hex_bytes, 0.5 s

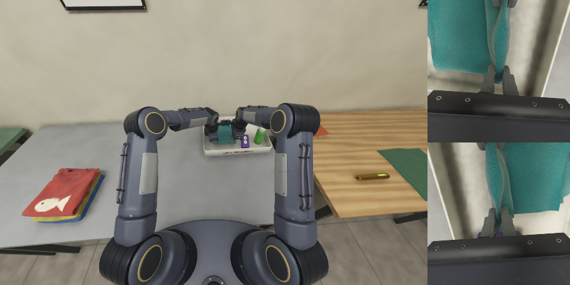R 113 646 572, -15 97 19, -8 -20 98, 9. L 7 645 562, 12 97 21, 8 20 -98, 12. Base. Head 0 50. Camera 710, 0 77 64, 100 0 0

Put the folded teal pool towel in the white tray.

7E879C8A582E80A807F447EE8668AF7CE80A7F4EE7800800800800800
